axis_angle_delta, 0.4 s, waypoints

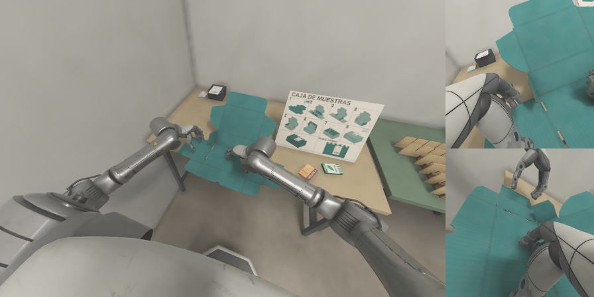R 567 107 799, 0 1 -100, 46 89 1, 102, tips 9 -7 134, 25 108 135, 8 113 136, -11 109 131. L 596 334 848, 6 -30 -95, -100 1 -7, 64, tips 12 -10 134, 24 -90 135, 7 -90 135, -11 -91 131. Base. Camera 129 28 1437, 61 22 -76, 33 -94 0

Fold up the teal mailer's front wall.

right position: 2.7 0.0 1.2; rotation: -0.08 0.05 1.00 8.9; gripper: 9.9; thumb: 0.0 0.1 0.0; index: 0.0 0.0 0.0; middle: -0.1 -0.4 0.0
left position: -6.7 -0.6 0.9; rotation: 0.19 -0.97 -0.18 17.9; gripper: 5.8; thumb: 0.0 -0.4 0.0; index: 0.0 0.2 0.0; middle: 0.0 0.2 0.0; ring: 0.0 0.2 0.0
base: -0.1 0.0 0.0
